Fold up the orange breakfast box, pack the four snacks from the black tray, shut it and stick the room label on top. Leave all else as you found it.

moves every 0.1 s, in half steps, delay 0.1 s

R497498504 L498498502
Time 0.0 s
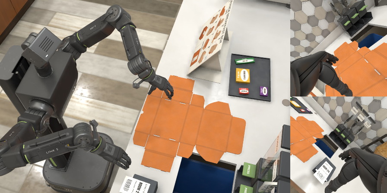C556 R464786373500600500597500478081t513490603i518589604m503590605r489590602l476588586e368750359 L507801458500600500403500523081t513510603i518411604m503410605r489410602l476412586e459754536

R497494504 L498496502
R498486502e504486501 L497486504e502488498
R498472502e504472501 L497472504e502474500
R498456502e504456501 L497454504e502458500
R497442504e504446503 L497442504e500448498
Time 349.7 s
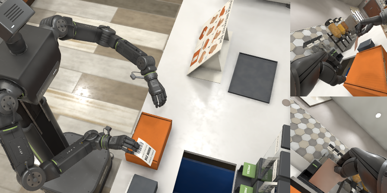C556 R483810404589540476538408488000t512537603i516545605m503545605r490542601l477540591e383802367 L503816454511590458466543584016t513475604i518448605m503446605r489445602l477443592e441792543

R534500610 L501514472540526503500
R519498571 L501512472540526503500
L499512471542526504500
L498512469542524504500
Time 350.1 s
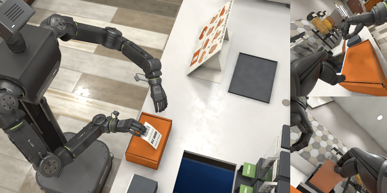C556 R489811420588540476538408487000t512537603i516544605m503545604r490542601l477540591e390805378 L504819450504598479479522595018t513476605i518446605m503446605r489445602l477443592e450787534

R496498497502498500500 L498512467542524504500
L498514469540526503500
L499510475534522502500
hold
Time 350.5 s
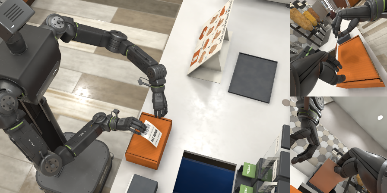C556 R489811420589540477538409487000t512537603i516544605m503545604r490542601l477540591e390805378 L504822446500600502493498600018t513476605i518446605m503446605r489445602l477443592e456782522

Rt501513495i500487494 L497500493510506500500
hold
hold
R498500502i503485493m501496498
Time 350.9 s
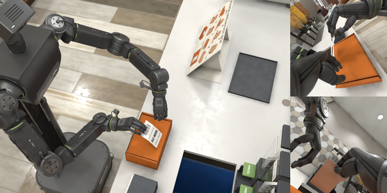C556 R489811421589540477538409487000t511537603i514544605m503545604r490542601l477540591e390805378 L504823445500600509497491600018t513476605i518446605m503446605r489445602l477443592e457781520

hold
hold
L498498500
hold
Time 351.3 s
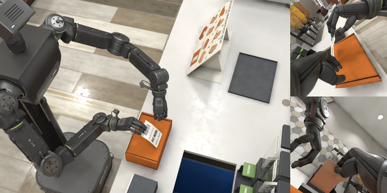C556 R489811421589540477538409487000t511536603i514544605m503545604r490542601l477540591e390805378 L504823445500600509497491600018t513476605i518446605m503446605r489445602l477443592e457781520

L498498500
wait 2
R498522500
R498544500500502500500
R496556501
R491552502500502502500
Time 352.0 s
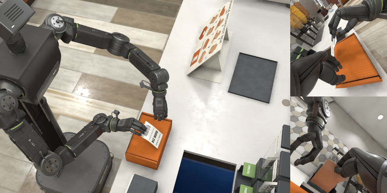C556 R489815420588540476538408486000t511536603i514544605m503545604r490542601l477540591e390807380 L504823444500600509497491600018t513476605i518446605m503446605r489445602l477443592e457781520

R485544505501500504500
R478538506503500507500
R474536507504500511500e473518513
R474536507504500513500e471518513
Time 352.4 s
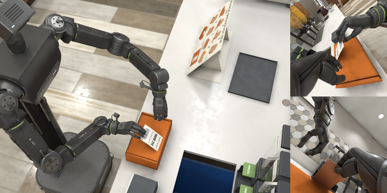C556 R487823421587542476540410486000t511536603i514544605m503545604r490542601l477540591e387809382 L504823445500600509497491600018t513476605i518446605m503446605r489445602l477443592e457781520

R477536506504500513500
R481536505504500513500
R487526504504500511500
hold
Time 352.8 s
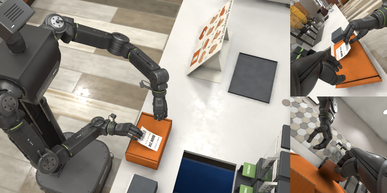C556 R483829422584550477547413484000t511536603i514544605m503545604r490542601l477540591e383811383 L504823445500600509497491600018t513476605i518446605m503446605r489445602l477443592e457781520

R496504501
hold
hold
hold
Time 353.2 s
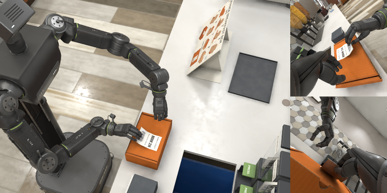C556 R483831423583551478549414483000t511536603i514544605m503545604r490542601l477540591e383811383 L504823444500600509497491600018t513476605i518446605m503446605r489445602l477443592e457781520

L490502466
L485506430
L480508403
L477508394
